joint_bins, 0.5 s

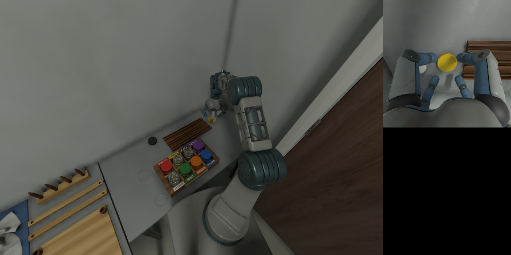R joints 59 -51 52 71 0 57 -71, 631 -209 48, 0 0 -100, 45 89 0, 65, tips 0 -42 157, 42 0 157, 0 42 157, -42 0 157. Torso joints 543. Base. Camera 13 139 760, 61 -20 -77, -31 -95 0

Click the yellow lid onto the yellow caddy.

127 129 134 129 128 121 128 103 128 128 128 128 128 128 128 128 128 128 128 128 128 128 128 128
